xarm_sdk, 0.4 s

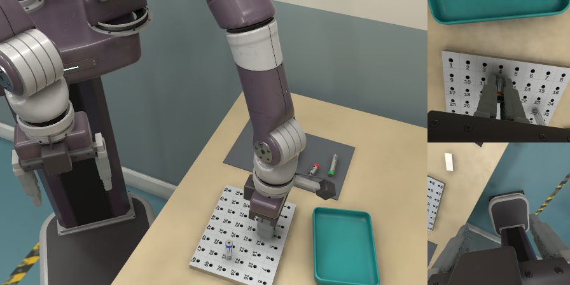R 410 54 208, 0 0 -100, 0 -100 0, 94. L 457 368 33, 0 -1 -100, 77 -64 0, 12. Camera 892 140 722, -69 20 -70, 29 96 -1
right.set_servo_cartesian([410.4, 53.6, 208.0, 179.9, 0.1, 0.0])
right.set_gripper_position(850)
left.set_servo_cartesian([456.9, 368.0, 33.3, 179.7, 0.3, 50.0])
left.set_gripper_position(110)

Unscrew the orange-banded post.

right.set_servo_cartesian([410.6, 53.7, 207.8, 179.9, 0.0, 0.0])
left.set_servo_cartesian([456.8, 368.0, 33.2, 179.8, 0.1, 56.7])
left.set_gripper_position(0)
